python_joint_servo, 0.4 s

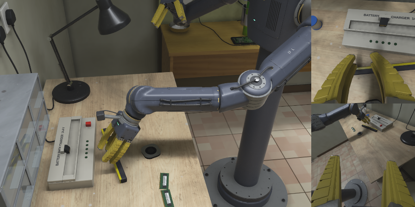R joints 21 49 6 142 -125 98 -4, 443 -236 264, 49 69 -54, 62 -71 -34, 110. L joints 72 19 -68 48 -145 67 6, 907 222 61, 57 -6 -82, -10 -100 0, 39. Camera 1093 1007 860, -34 -73 -60, -90 43 0
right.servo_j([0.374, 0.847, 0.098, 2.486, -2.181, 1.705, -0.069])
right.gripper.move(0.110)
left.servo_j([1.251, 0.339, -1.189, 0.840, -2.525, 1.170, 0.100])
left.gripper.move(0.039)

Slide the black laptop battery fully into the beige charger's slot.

right.servo_j([0.372, 0.847, 0.100, 2.485, -2.179, 1.704, -0.070])
left.servo_j([1.251, 0.320, -1.184, 0.803, -2.524, 1.152, 0.096])
left.gripper.move(0.037)
